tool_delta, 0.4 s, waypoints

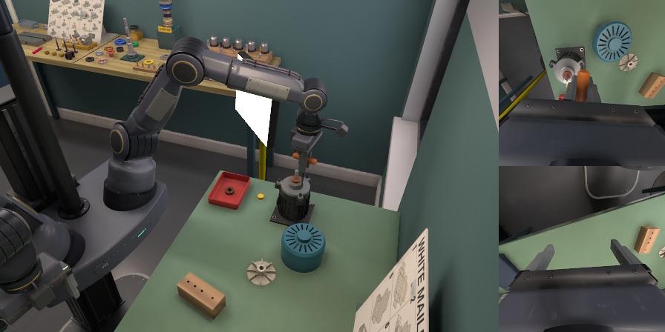R -380 669 380, 0 100 0, 52 0 85, 110. L 155 681 844, -1 100 -1, -48 -1 -88, 16. Camera 1751, 0 63 78, 100 0 0

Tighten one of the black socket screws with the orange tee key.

R500500500 L500502501500500501484
